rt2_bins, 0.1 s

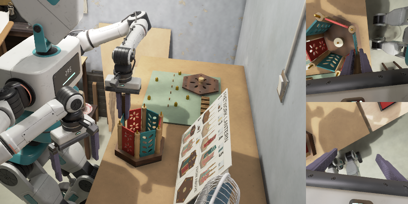R 318 -299 148, 0 0 -100, -50 -87 0, 128. L 362 18 140, 1 0 -100, -99 -12 0, 17. Base. Camera 735 -1008 948, -20 80 -56, 96 27 4

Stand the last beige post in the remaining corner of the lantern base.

0 128 128 128 128 128 128 0 128 128 113 128 128 128 255 128 128 128
